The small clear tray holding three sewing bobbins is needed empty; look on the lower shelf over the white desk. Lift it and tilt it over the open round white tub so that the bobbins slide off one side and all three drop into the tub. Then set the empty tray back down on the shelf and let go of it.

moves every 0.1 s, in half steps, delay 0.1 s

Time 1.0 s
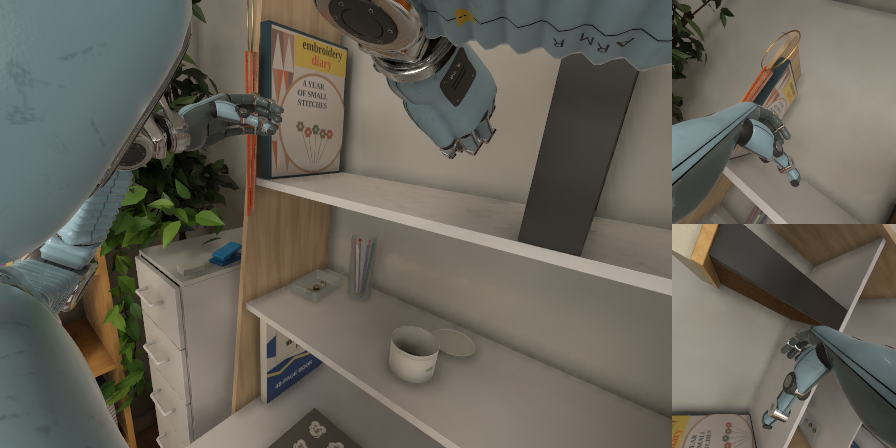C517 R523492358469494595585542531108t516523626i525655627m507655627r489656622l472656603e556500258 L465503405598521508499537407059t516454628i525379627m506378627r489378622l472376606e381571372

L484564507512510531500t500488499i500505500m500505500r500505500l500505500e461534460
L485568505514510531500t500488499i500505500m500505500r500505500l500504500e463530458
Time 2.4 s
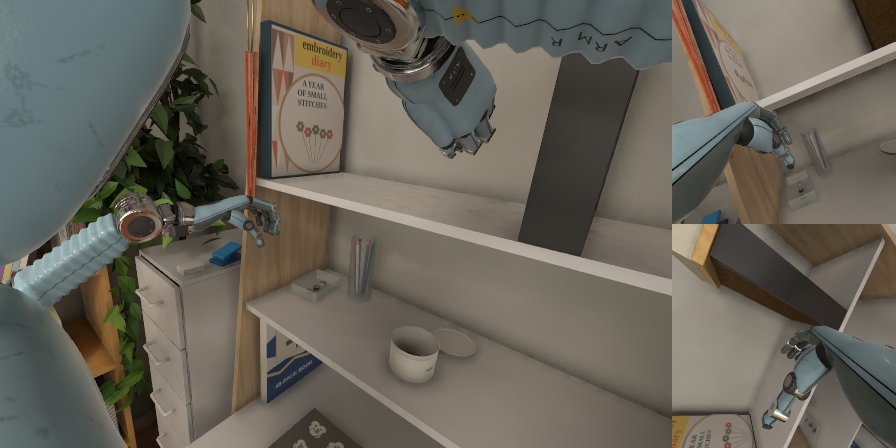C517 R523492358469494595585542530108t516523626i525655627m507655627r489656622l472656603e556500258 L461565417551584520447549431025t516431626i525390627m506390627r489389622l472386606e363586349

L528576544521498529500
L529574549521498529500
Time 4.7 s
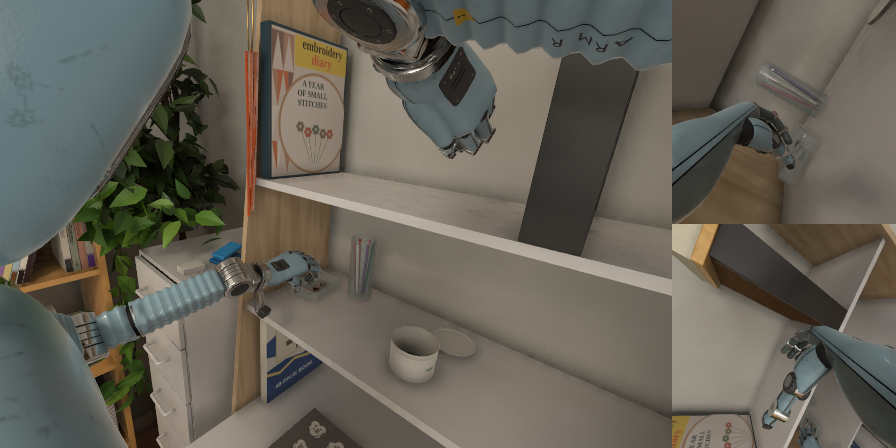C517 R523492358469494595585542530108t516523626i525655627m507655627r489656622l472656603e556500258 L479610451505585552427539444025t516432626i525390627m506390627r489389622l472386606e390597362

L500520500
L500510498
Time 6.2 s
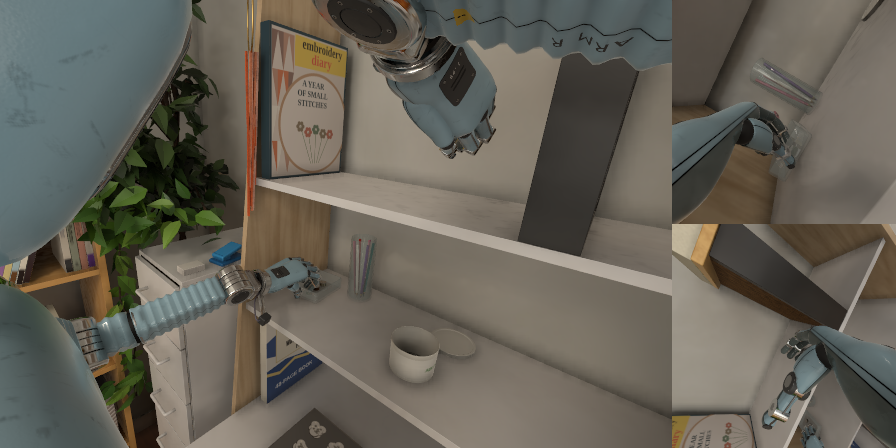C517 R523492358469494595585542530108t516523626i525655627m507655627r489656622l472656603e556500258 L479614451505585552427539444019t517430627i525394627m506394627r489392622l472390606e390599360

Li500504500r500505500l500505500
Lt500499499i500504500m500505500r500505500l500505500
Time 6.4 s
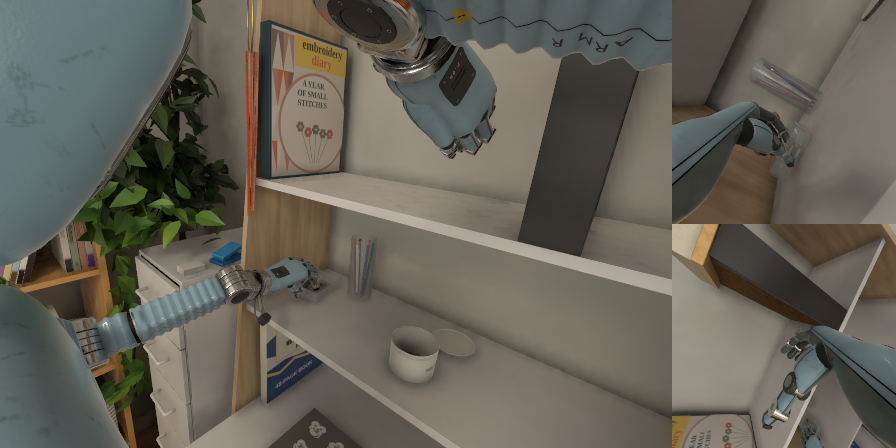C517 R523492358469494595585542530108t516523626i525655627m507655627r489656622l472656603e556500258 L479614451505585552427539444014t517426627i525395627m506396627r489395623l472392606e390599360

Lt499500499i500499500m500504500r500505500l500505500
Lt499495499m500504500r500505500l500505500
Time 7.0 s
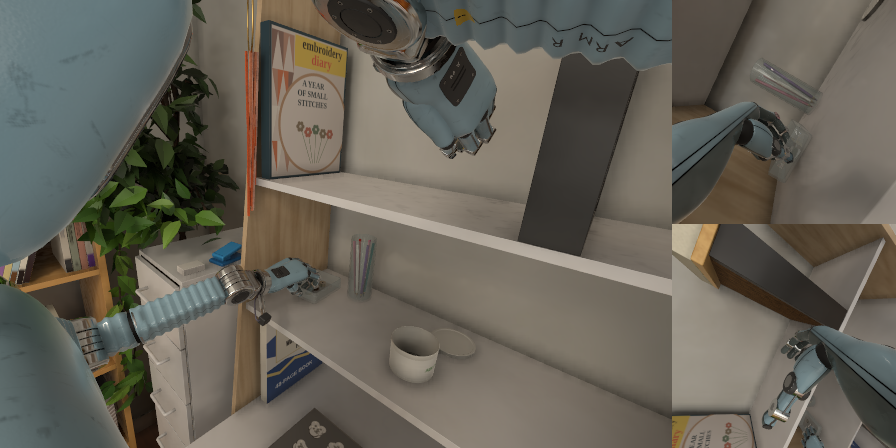C517 R523492358469494595585542530108t516523626i525655627m507655627r489656622l472656603e556500258 L479614451505585552427539444006t516421626i525396627m506402627r489404623l472402606e390599360

Lt501497499i499507499m500505499r500498500
Lt501495497i499511498m500510499r500501500l501501500
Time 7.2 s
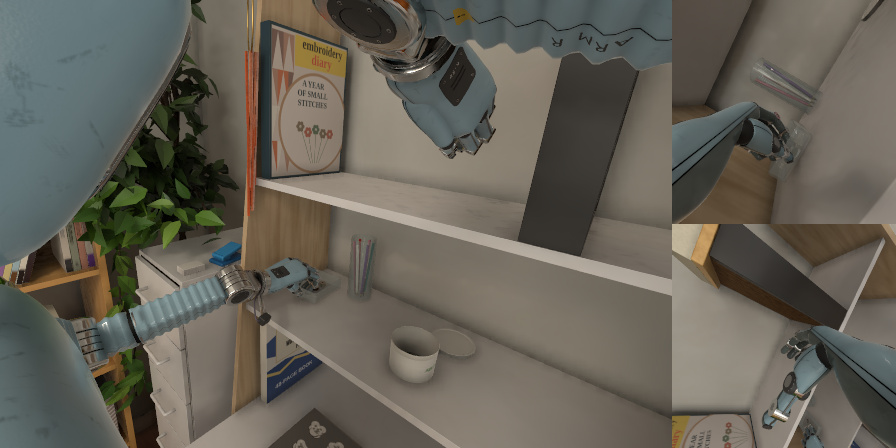C517 R523492358469494595585542530108t516523626i525655627m507655627r489656622l472656603e556500258 L479614451505585552427539444007t516422627i525396627m506401627r489405623l472402606e390599360

L498494500t501490495i499510498r500505500l500505500
L498484500t501491496m500508499
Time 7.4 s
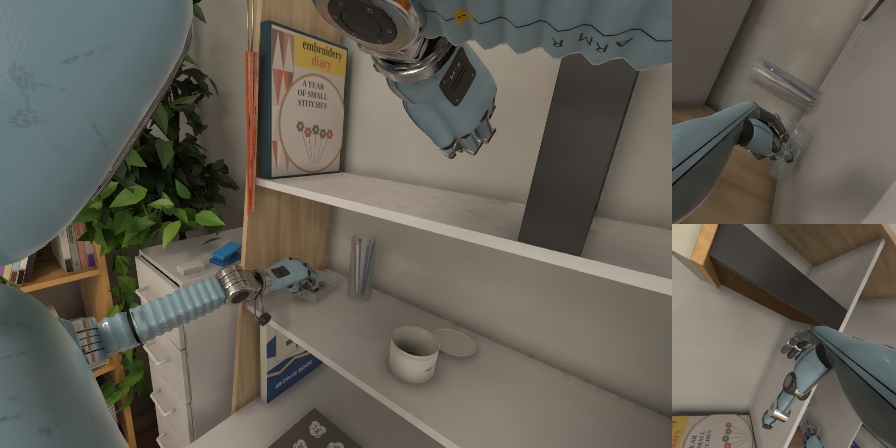C517 R523492358469494595585542530108t516523626i525655627m507655627r489656622l472656603e556500258 L479614451505585552427538444001t517421626i524402626m507405627r489405623l472402606e390599360

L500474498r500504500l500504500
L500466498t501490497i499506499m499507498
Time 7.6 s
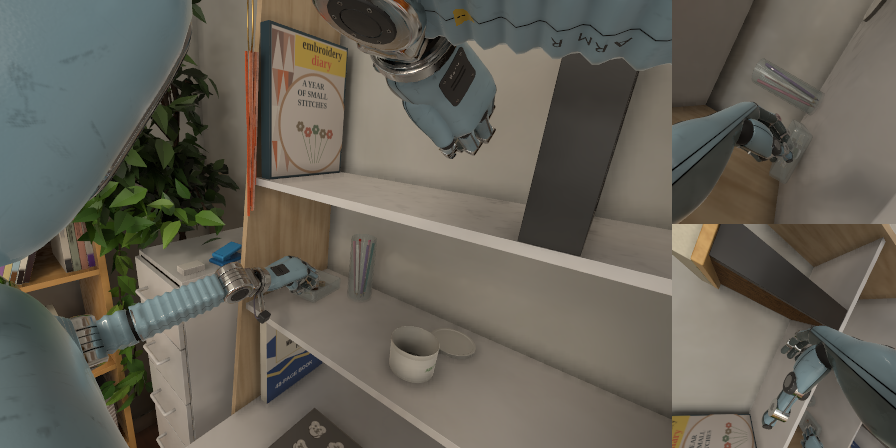C517 R523492358469494595585542530108t516523626i525655627m507655627r489656622l472656603e556500258 L479612451505585552427538444000t517421625i524403626m507406628r489408623l472406606e390598361

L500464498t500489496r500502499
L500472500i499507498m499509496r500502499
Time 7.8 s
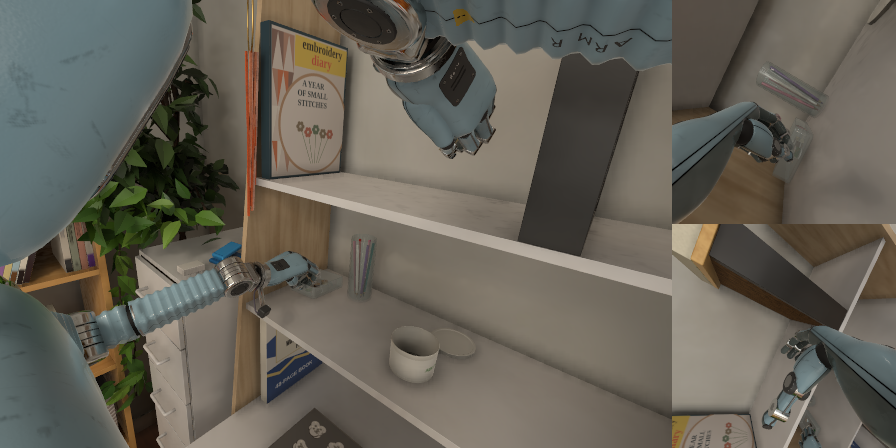C517 R523492358469494595585542530108t516523626i525655627m507655627r489656622l472656603e556500258 L479609451505585552427538444000t517419625i524403627m507405629r489410623l472407606e389597362

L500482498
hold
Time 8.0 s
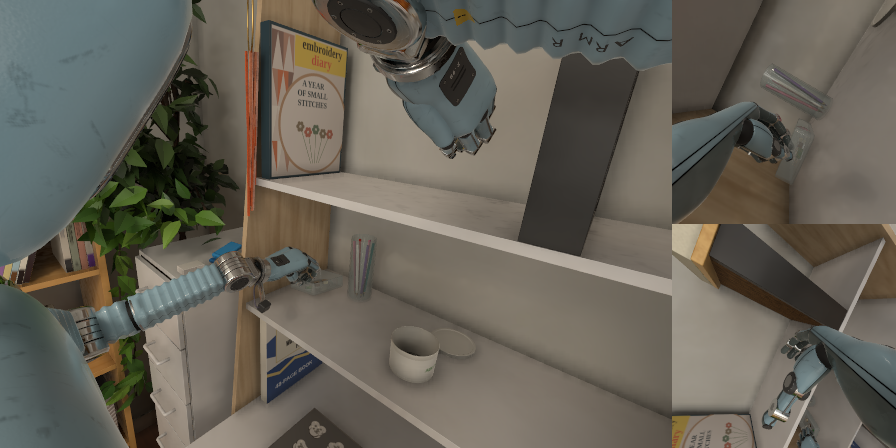C517 R523492358469494595585542530108t516523626i525655627m507655627r489656622l472656603e556500258 L479607451505585552427538444000t516419625i524403627m507405629r489411622l472407606e389595363

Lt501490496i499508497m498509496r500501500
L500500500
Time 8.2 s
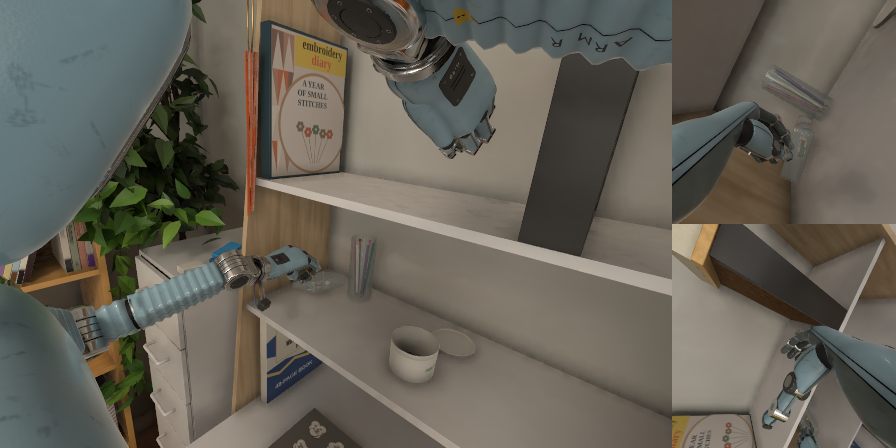C517 R523492358469494595585542530108t516523626i525655627m507655627r489656622l472656603e556500258 L479605451505585552427539444000t516419625i524403627m508407628r489411622l472407606e389595363

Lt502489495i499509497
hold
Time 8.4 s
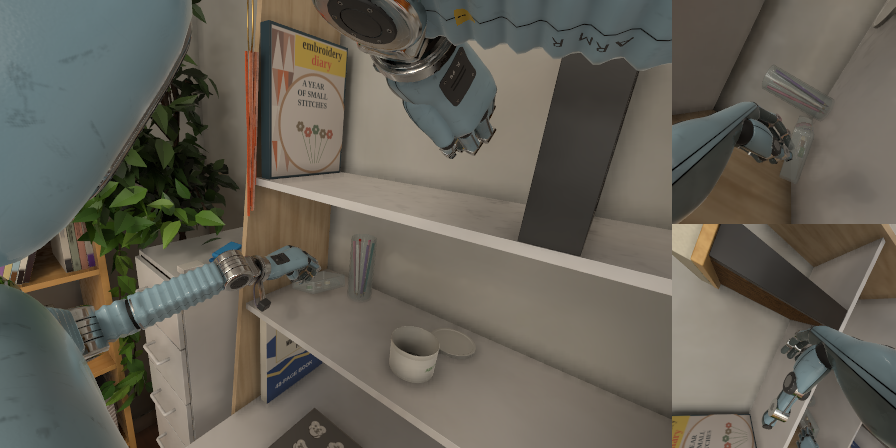C517 R523492358469494595585542530108t516523626i525655627m507655627r489656622l472656603e556500258 L479606451505585552427539444000t516419625i524404627m506407628r489412622l472407606e389595363

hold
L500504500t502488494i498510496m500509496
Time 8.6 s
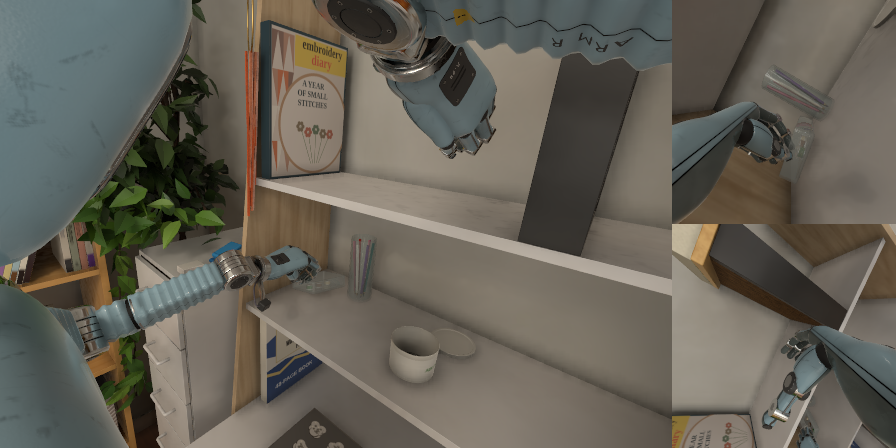C517 R523492358469494595585542530108t516523626i525655627m507655627r489656622l472656603e556500258 L479606451505585552427539444000t516418625i525404627m506407628r489412622l472407606e389595363

L500510500
L500514498
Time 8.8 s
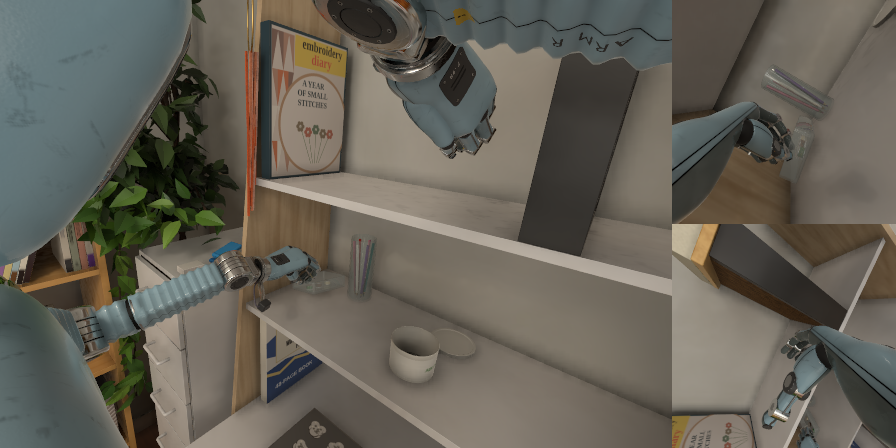C517 R523492358469494595585542530108t516523626i525655627m507655627r489656622l472656603e556500258 L479606451505585552427539444000t516418625i525404627m507407628r489412622l472407606e389595363

L500518498t502486494i498510496r500501500
L500518498
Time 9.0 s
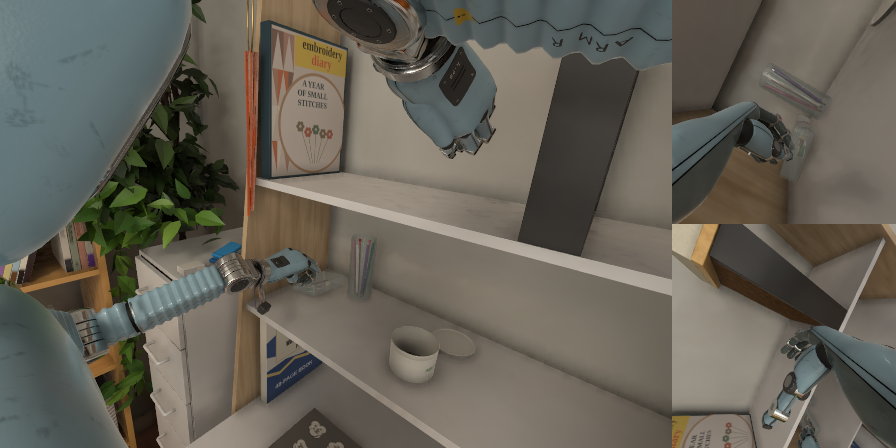C517 R523492358469494595585542530108t516523626i525655627m507655627r489656622l472656603e556500258 L479607451505585552427539444000t517419625i525404627m507407627r489412622l472407606e389596362

L500518500
L500514500
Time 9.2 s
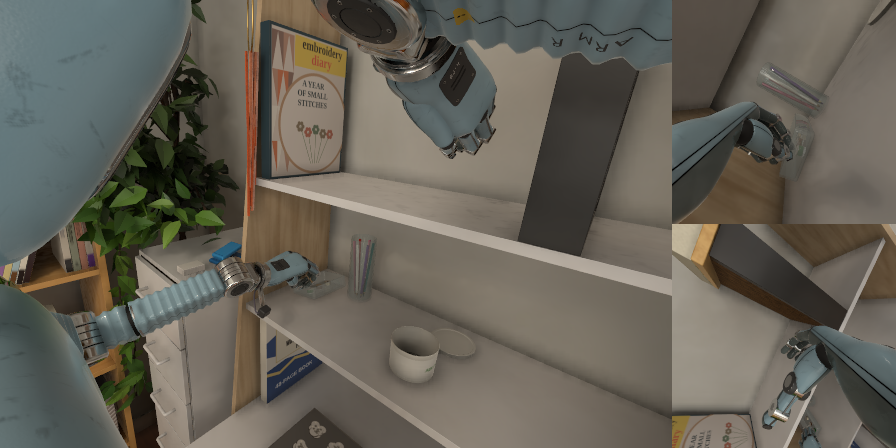C517 R523492358469494595585542530108t516523626i525655627m507655627r489656622l472656603e556500258 L479609451505585552427539444000t517419625i525404627m507407628r489413622l472407606e389597362

L498514502
hold
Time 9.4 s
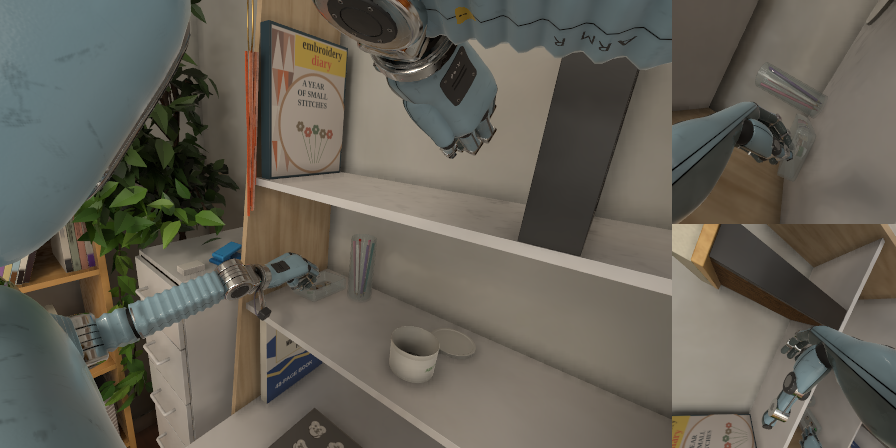C517 R523492358469494595585542530108t516523626i525655627m507655627r489656622l472656603e556500258 L479611451505585553427539445000t517418625i525404627m507406627r489413622l472407606e390598361

hold
L498508502
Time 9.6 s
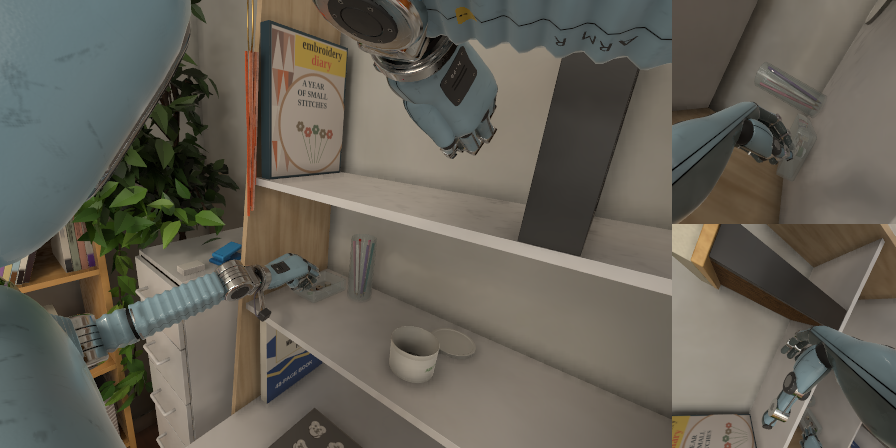C517 R523492358469494595585542530108t516523626i525655627m507655627r489656622l472656603e556500258 L479611451505585553427539445000t517418625i525404627m507406627r489413622l472407606e390598361

hold
L500500502500500500500
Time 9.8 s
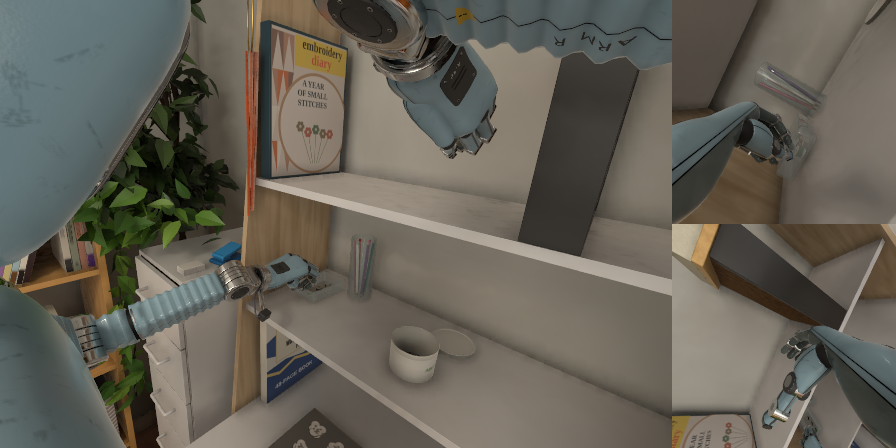C517 R523492358469494595585542530108t516523626i525655627m507655627r489656622l472656603e556500258 L479611451505585553427539445000t517418625i525404627m507406627r489413622l472407606e390598361

Li498511495m499511496
hold
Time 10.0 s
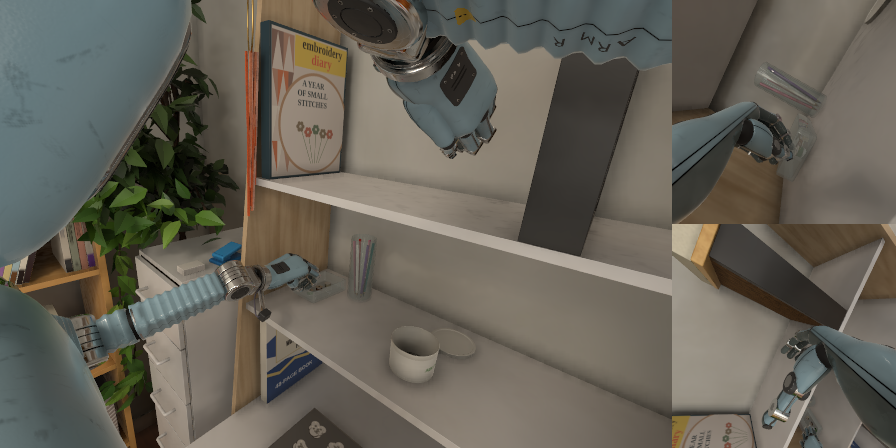C517 R523492358469494595585542530108t516523626i525655627m507655627r489656622l472656603e556500258 L479611451505584553426539445000t517418625i525404627m507406627r489413622l472407606e390598361

hold
L500500500500500500500
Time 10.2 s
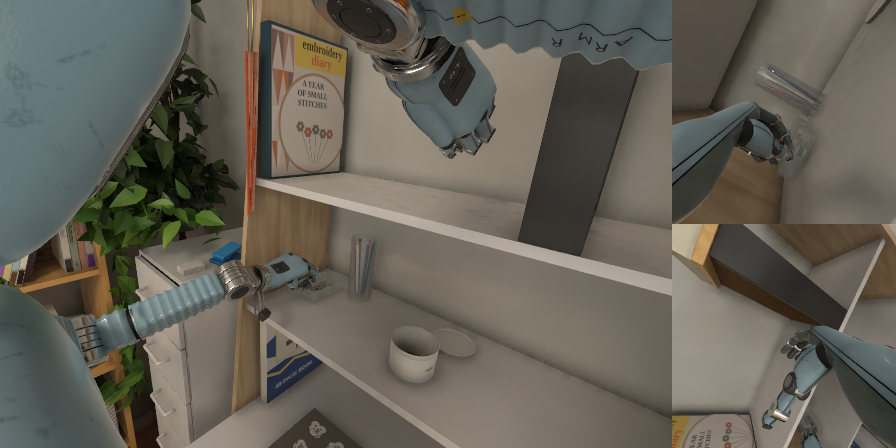C517 R523492358469494595585542530108t516523626i525655627m507655627r489656622l472656603e556500258 L479611451505584554426539445000t517419625i525404627m508406627r489413622l472407606e390598361

hold
hold
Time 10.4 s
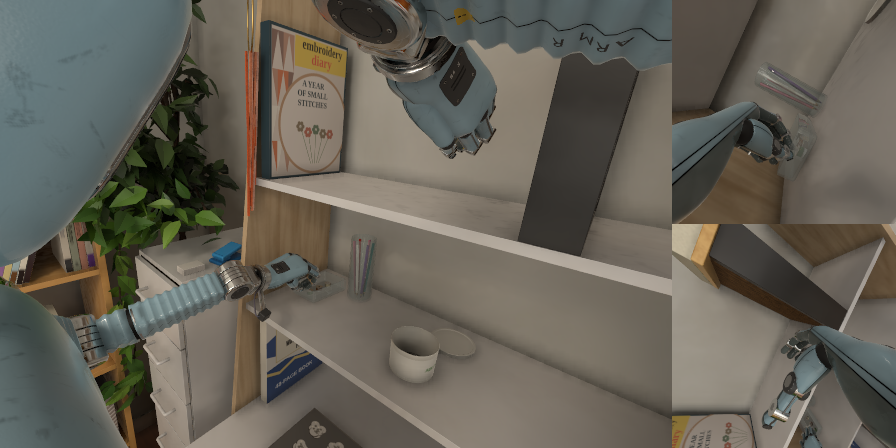C517 R523492358469494595585542530108t516523626i525655627m507655627r489656622l472656603e556500258 L479611451505584554426539445000t517419625i525404627m508406627r489413622l472407606e390598361

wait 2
Lt500494497i499505498m499505498
Lt500500501i500499500m500500501
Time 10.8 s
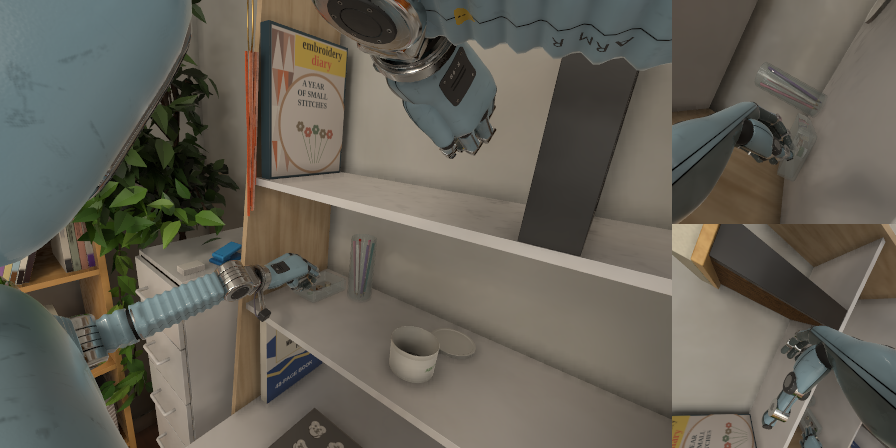C517 R523492358469494595585542530108t516523626i525655627m507655627r489656622l472656603e556500258 L479611451505584554426539445000t517419625i525404627m508406627r489413622l472407606e390598361

Lt500503500i500498500m500498500r500497500l500497500
Lt500503500i500496500m500495500r500495500l500495500
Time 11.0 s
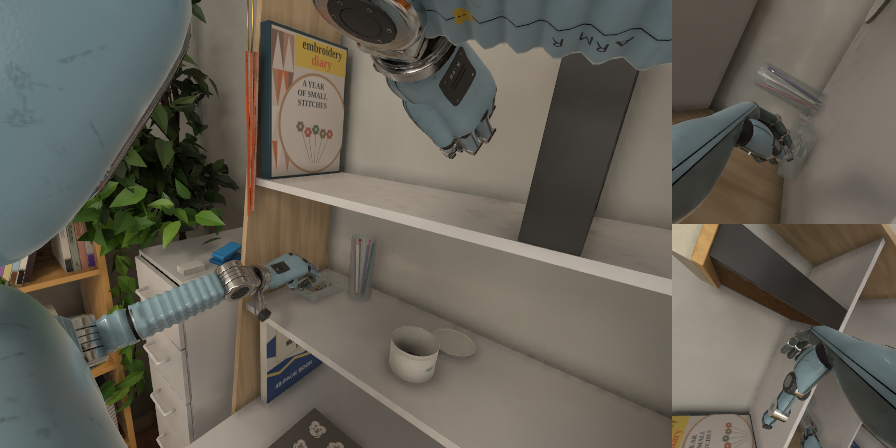C517 R523492358469494595585542530108t516523626i525655627m507655627r489656622l472656603e556500258 L479611451505584554426539445000t517420626i525404627m508406627r489413622l472407606e390598361

Lt500508501i501489500m500489499r500489501l499489501
Lt500510500i500490500r500484501l500485501
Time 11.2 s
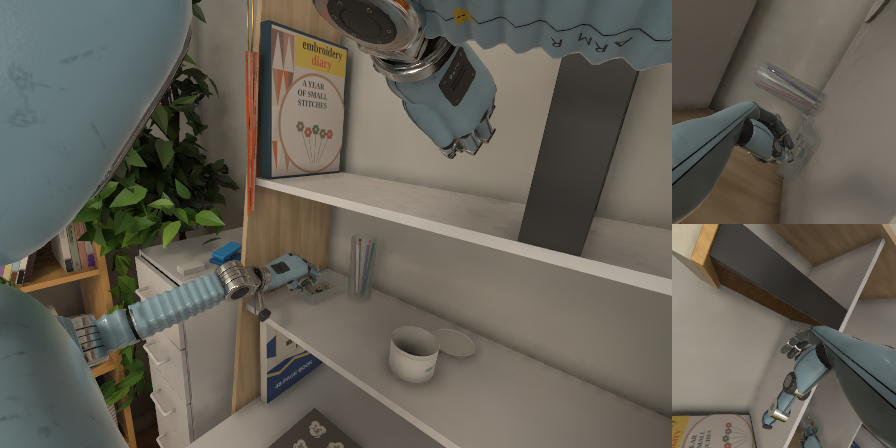C517 R523492358469494595585542530108t516523626i525655627m507655627r489656622l472656603e556500258 L479611451505584554426539445002t517421626i525402627m508404627r489410622l472405606e390598361

Lt499511501m499490500r500485501
Lt499508501r500489500l501492499
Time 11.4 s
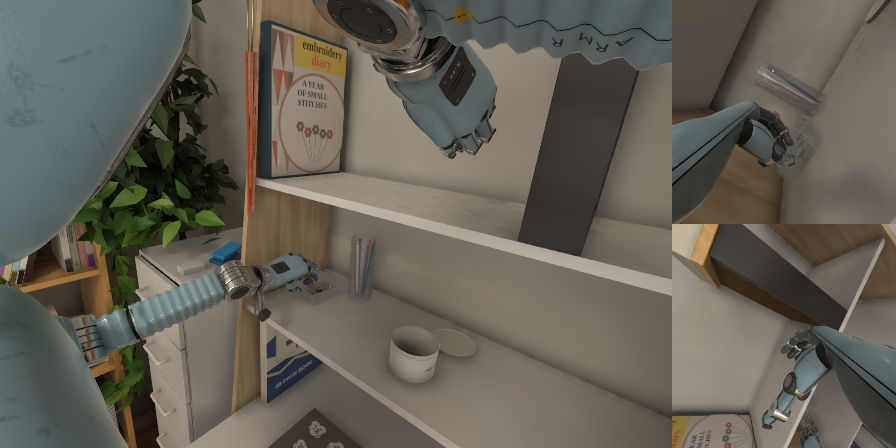C517 R523492358469494595585542530108t516523626i525655627m507655627r489656622l472656603e556500258 L479611451505584554426539445018t517428626i525393627m508395627r489399623l472393607e390598361

Lt499500502m498497500
Lt500495501
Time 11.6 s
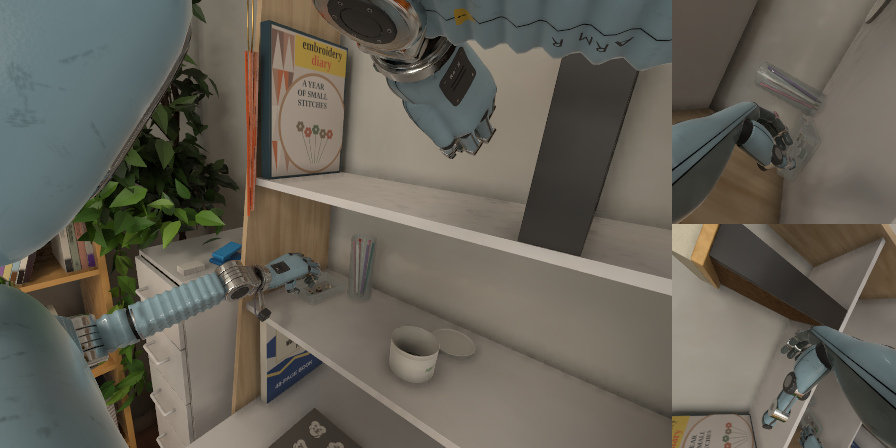C517 R523492358469494595585542530108t516523626i525655627m507655627r489656622l472656603e556500258 L479611451505584554426539445025t516434627i525392627m507392627r489392623l472389607e390598361

L500504500496502499500t500495501
L498510500493502496500t500498500
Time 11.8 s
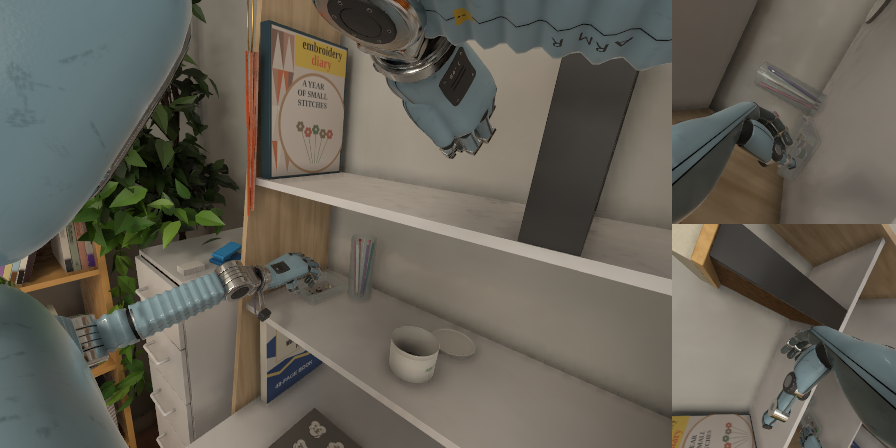C517 R523492358469494595585542530108t516523626i525655627m507655627r489656622l472656603e556500258 L479611451505585553426539445022t516430628i525392627m506391627r489391623l473388606e390598361

L496510499489504492500
L498510500486508489500
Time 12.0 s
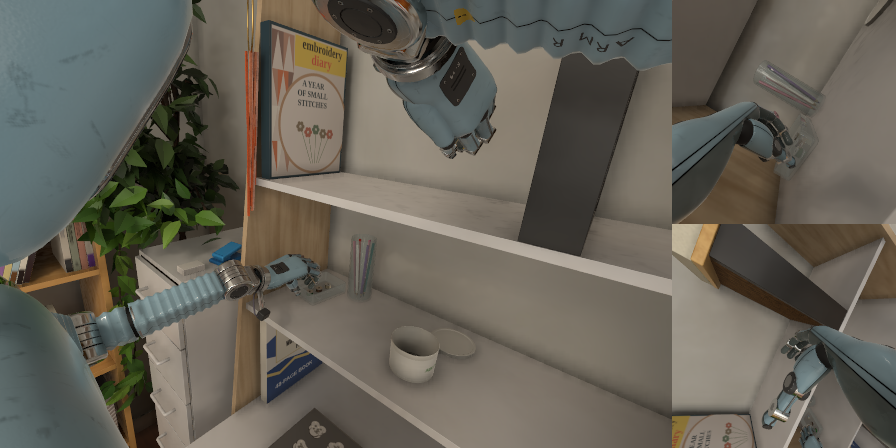C517 R523492358469494595585542530108t516523626i525655627m507655627r489656622l472656603e556500258 L479613451507586550427539444021t516430629i525392627m506391627r489391623l473388606e389597362

L498510500485508491500
L498508500485508491500
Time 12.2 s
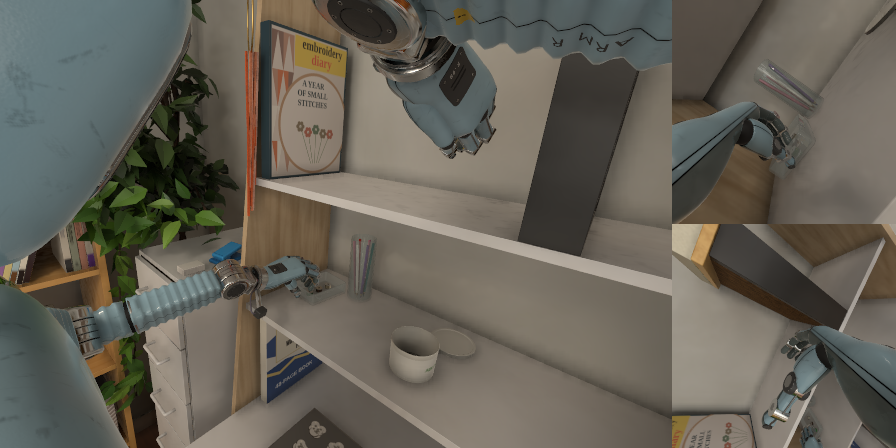C517 R523492358469494595585542530108t516523626i525655627m507655627r489656622l472656603e556500258 L479614451512588545426539444022t516430628i525392627m506391627r489391623l473388606e387595363

L498508498485508491500
L498504500489506492500
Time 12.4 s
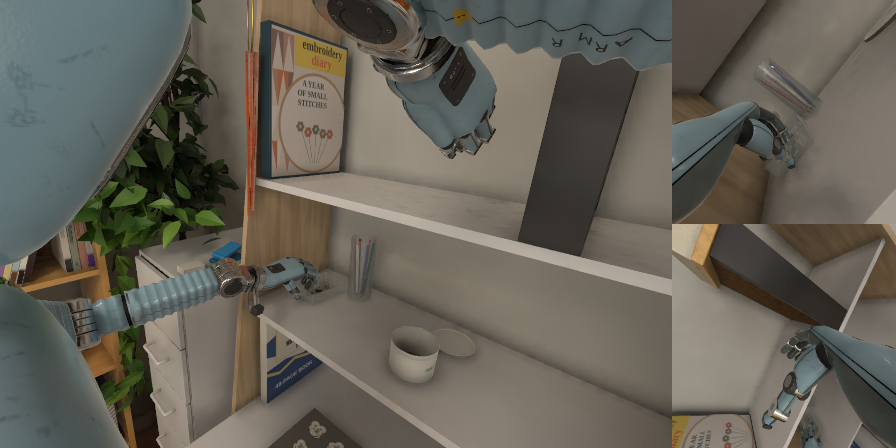C517 R523492358469494595585542530108t516523626i525655627m507655627r489656622l472656603e556500258 L479615451516590541426538445022t516430628i525392627m506391627r489391623l473388606e386591364

L500502500
hold
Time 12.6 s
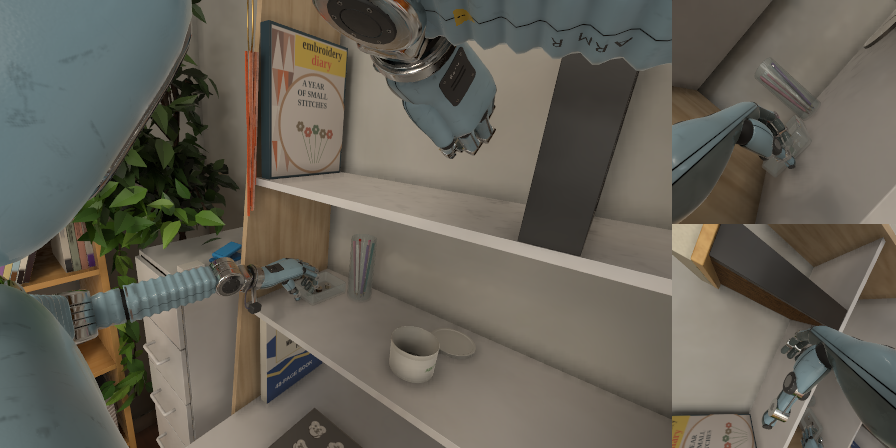C517 R523492358469494595585542530108t516523626i525655627m507655627r489656622l472656603e556500258 L479615450520591536426538445022t516430628i525392627m506391627r489391623l473388606e384588366

hold
hold
Li500501500m500501500
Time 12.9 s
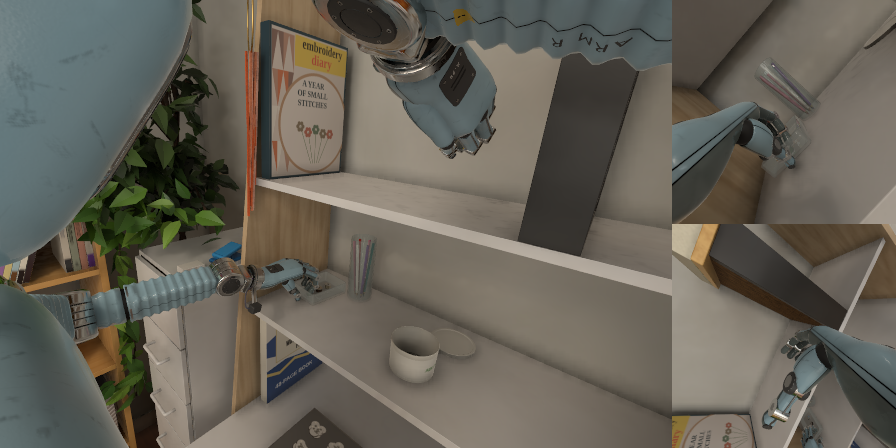C517 R523492358469494595585542530108t516523626i525655627m507655627r489656622l472656603e556500258 L479616450520591536426538445022t516430628i525392627m506391627r489391623l473388606e384588366

Lt502485496i500512497m500512496
Lt503483496
Lt503485496i499512497m500512496
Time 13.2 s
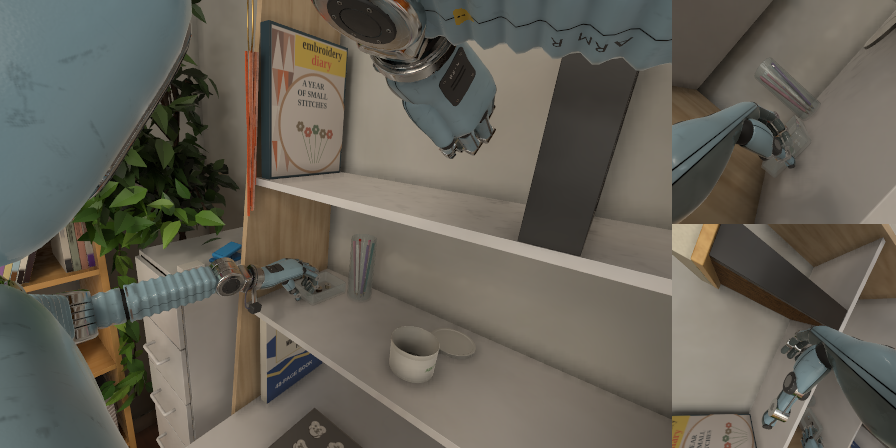C517 R523492358469494595585542530108t516523626i525655627m507655627r489656622l472656603e556500258 L479616450520591536426538445020t516429628i525393627m506392627r489391623l473388606e384588366

Lt503485494i498511496m499511495
Lt504480491i498511496m499511495
